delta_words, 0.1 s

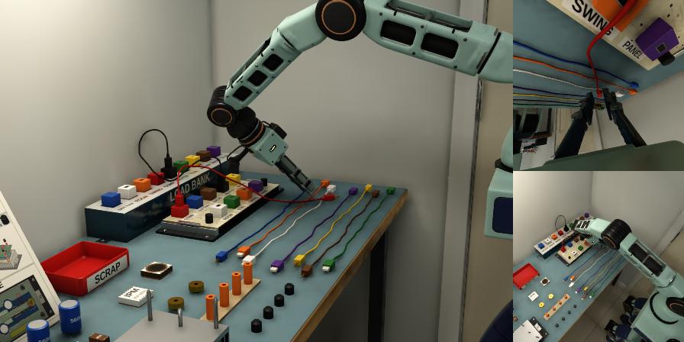R 107 431 1439, 63 71 30, -42 -1 91, 23. Base. Camera 479, 0 27 96, 100 1 0

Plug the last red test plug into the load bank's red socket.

R right 18 down 4 away 7 cw 1
